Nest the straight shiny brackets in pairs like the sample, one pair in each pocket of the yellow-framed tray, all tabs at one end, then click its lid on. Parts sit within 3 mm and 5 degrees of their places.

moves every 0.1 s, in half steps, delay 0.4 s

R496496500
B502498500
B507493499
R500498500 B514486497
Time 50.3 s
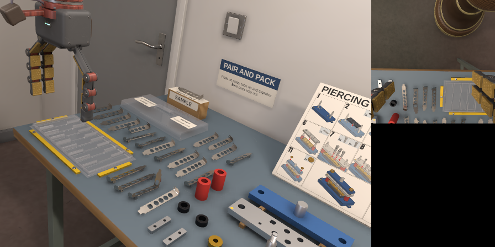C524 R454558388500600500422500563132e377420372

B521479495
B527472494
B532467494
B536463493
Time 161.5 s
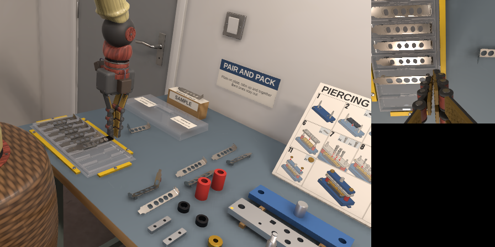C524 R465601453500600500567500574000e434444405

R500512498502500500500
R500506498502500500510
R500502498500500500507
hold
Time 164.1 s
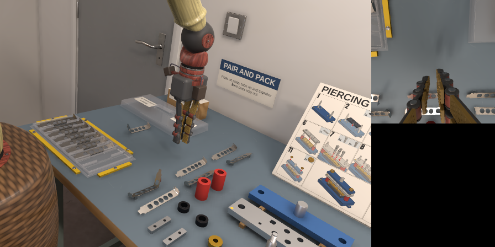C524 R516597450499600501567500575013e459452406

hold
hold
hold
R498498500
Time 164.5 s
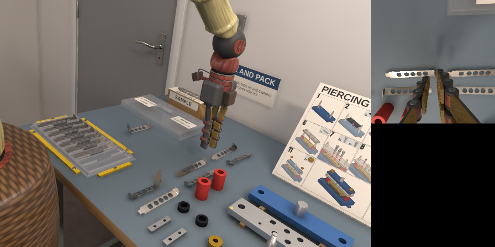C524 R534597449499600501567500575013e468457406

hold
hold
R496498500
hold
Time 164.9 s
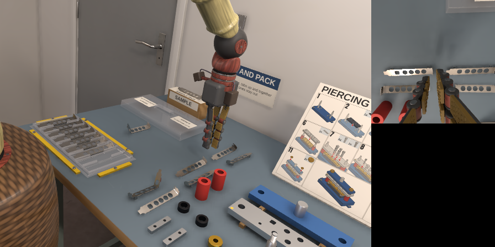C524 R534597449500600501567499575013e469457406

hold
hold
R498514500
R496534500
R494544498
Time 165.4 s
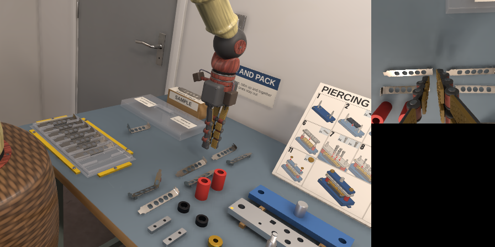C524 R534597449500600501567499575013e468457407

R496540498500500500500
R498530498
R498516500
R498504500
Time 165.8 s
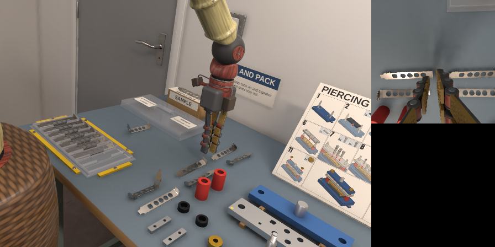C524 R534601449500600500567500575013e470459408

hold
hold
R498496498500500500487
hold
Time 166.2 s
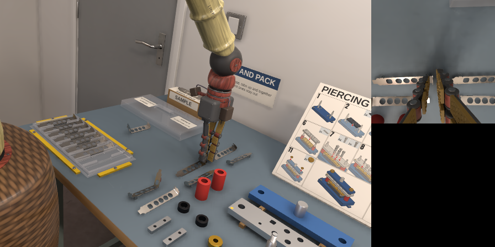C524 R534609449500600500567500575013e473463409

hold
hold
hold
hold
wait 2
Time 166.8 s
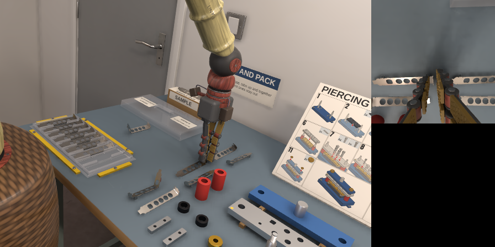C524 R534609449500600500567500575012e473463410

R498484498
R498466498
R488444500
R472432500
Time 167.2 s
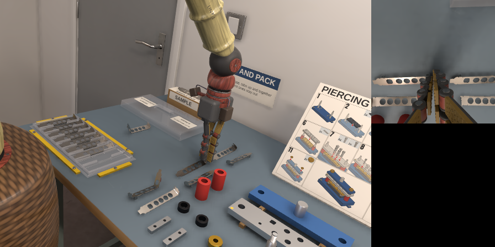C524 R534609449500600500567500575000e473463410

R444444501
R414468501
R392486501
R386494503
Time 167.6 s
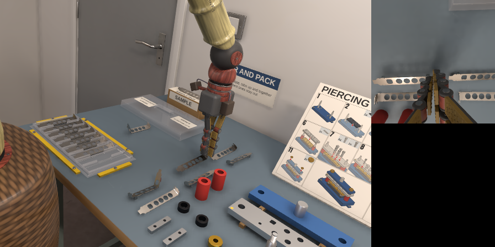C524 R533603449500600501567500575000e470459408

R382498501
R384498501
R384498501500502502500
R384500501
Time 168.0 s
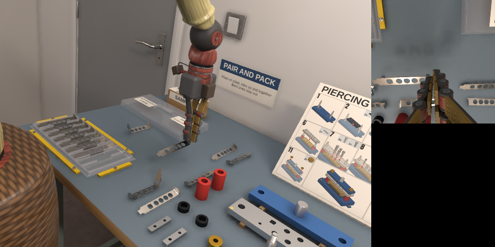C524 R516595450501600500567499575000e457450405

R388510501
R394520501
R422526501
R452526498
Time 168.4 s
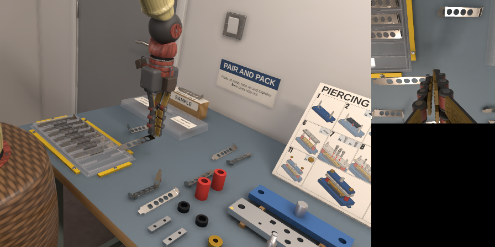C524 R491595451501600500567499574000e443445403

R478516498
hold
hold
hold
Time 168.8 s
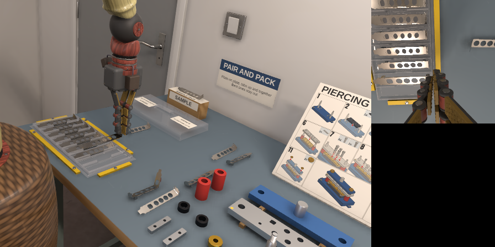C524 R469598452501600500567499574000e434443403

hold
hold
R500498496
hold
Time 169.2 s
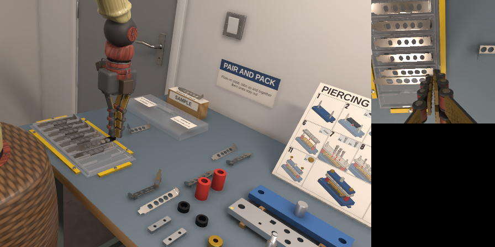C524 R467601452500600500567500574000e434444404

R502496496
hold
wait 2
R494506500502500498500
R488516504506500498500
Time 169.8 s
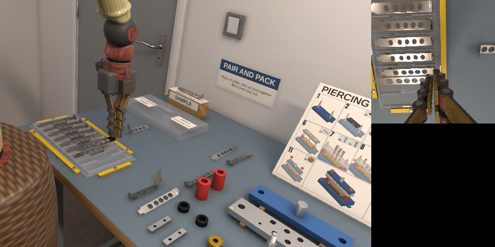C524 R467601451500600500567500574000e434444404

R488520504506500498500
R492516502504500498500
R496510500
R500506498502500500510
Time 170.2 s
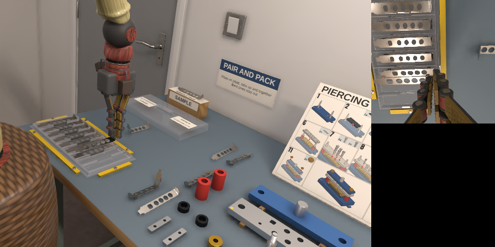C524 R466602452501600501567499574000e434444405

R502500498500500500507
R500498498500500500500
hold
hold
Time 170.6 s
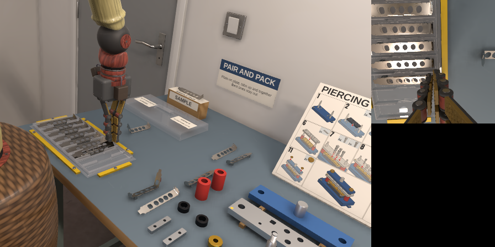C524 R464606453502600503567496574000e435446407

hold
hold
hold
R500482496
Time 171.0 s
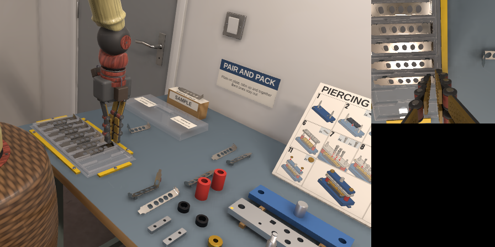C524 R464606453502600503567496574008e435446407

R504468498
R520456502
R542454508
R574468517
R598486525498500500500
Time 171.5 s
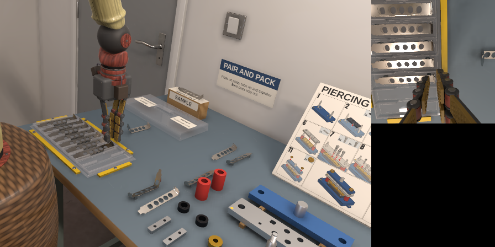C524 R465604453502600503567496574013e434446406

R612498529
R614498529498500500500
R614496525
R614496525
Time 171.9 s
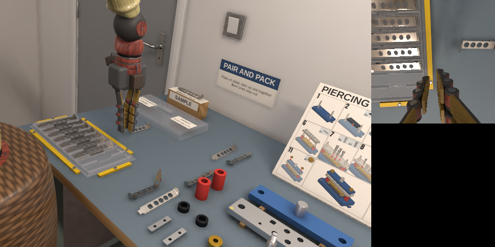C524 R476597456502600503567496574013e436443403

R614496527500500498500
R614498527
R616498529498500498500
R616496529
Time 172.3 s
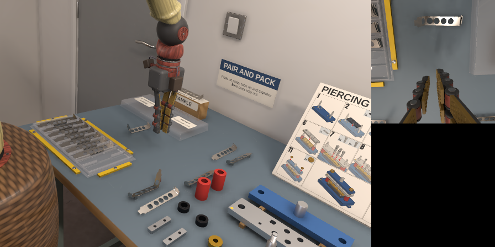C524 R498597462501600502567498574013e449449410

R614496529500500500500
R612496527
R610498527500500498500
R602498525
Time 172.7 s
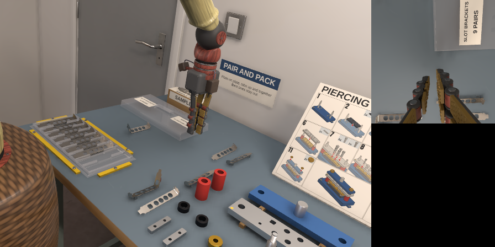C524 R526597468500600501567499574013e464458415

R576498519500500498500
R546496512
R518494504
R502494500
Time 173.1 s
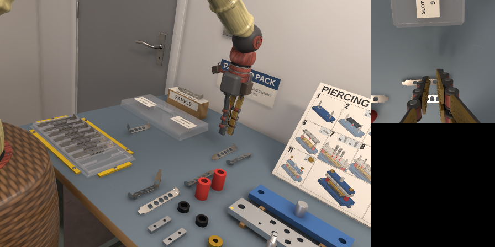C524 R548597474499600500567500574013e478470420

R498496500500500498500
hold
R498502500
R496516500
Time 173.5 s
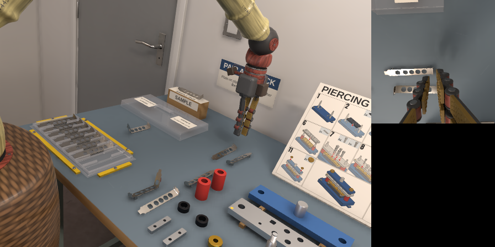C524 R560597477499600500567500574013e485477422

R496532500
R496542498
R496540500
R496530498
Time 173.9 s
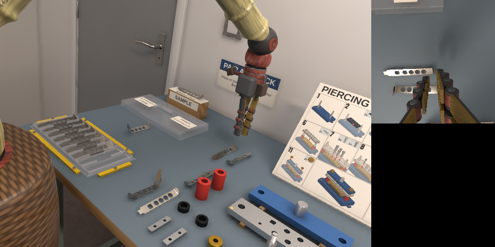C524 R560598477500600500567500574013e485478422

R498516498
R498504498
hold
hold
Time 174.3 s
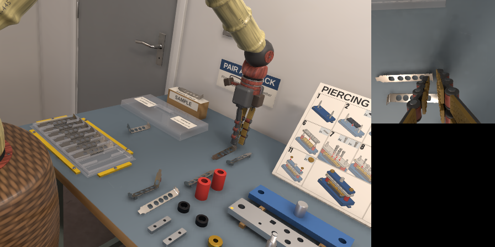C524 R560607477500600500567500574013e486482424

R498496500500500500487
hold
hold
hold
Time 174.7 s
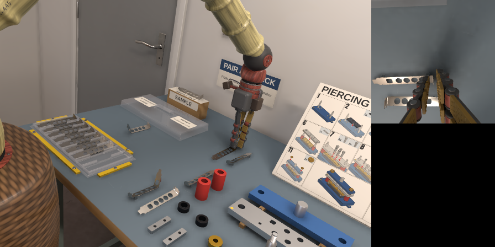C524 R560609477500600500567500574013e487483424

hold
hold
hold
hold
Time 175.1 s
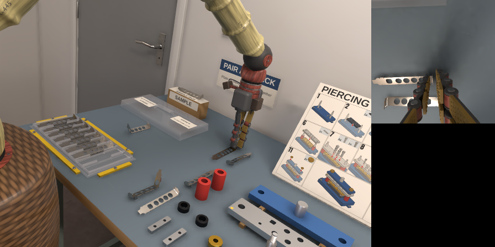C524 R560609477500600500567500574008e487483424

hold
hold
hold
hold
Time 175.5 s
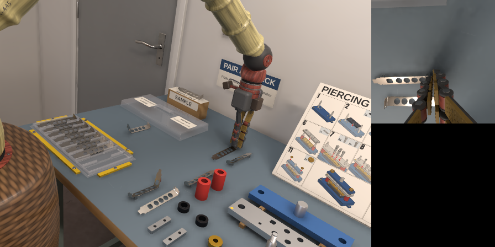C524 R560609477500600500567500574000e487483424

R498494498
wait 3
R496482500
R496466498
R488444496
R474434490
R446442480
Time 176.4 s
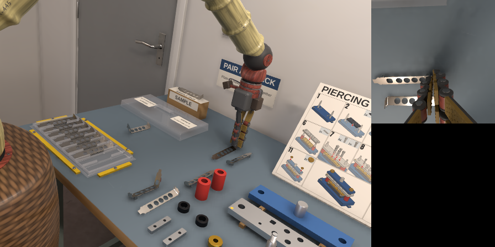C524 R560608477500600500567500574000e487483424

R416466471
R398486465
R392494463
R388498461
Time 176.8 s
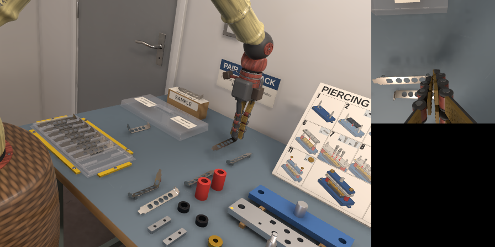C524 R557598476500600500567500574000e483476422

R388498461
R388498459
R388498459
R390496459
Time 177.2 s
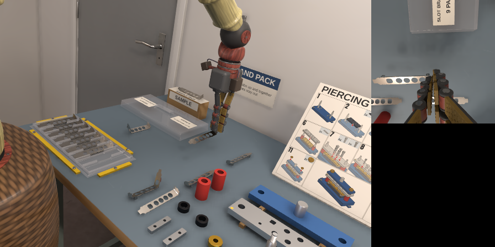C524 R537594469501600500567499574000e470462416

R390496461
R390498459
R390500459
R394510461
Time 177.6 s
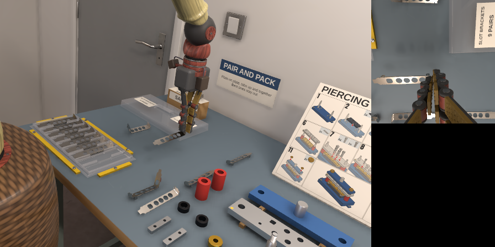C524 R513594461501600500567499574000e456452410

R402524465
R426530473
R454528482
R480516490
